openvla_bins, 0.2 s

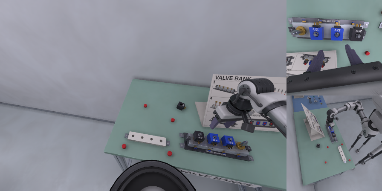R 345 135 521, 0 69 72, -100 6 -6, 60. Base. Camera 614, 0 -69 -72

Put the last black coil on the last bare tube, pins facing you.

94 109 151 128 100 99 138 128 128 128
